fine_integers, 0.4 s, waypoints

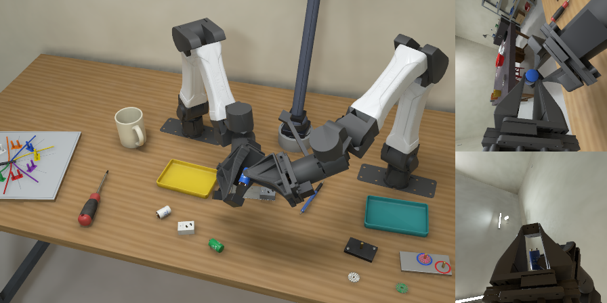R 439 -13 188, 92 36 15, -21 77 -60, 27. L 404 18 242, 48 -80 -36, -43 14 -89, 20. Camera 1179 331 1054, -68 -32 -67, -39 92 -4
43924,-1293,18808,-6978,12469,-2305,2723,40370,1845,24200,-10171,22605,-16938,1952

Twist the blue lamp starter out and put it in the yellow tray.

43872,-1467,18645,-6912,12469,-2328,1669,40631,2135,24879,-10148,22482,-17074,952
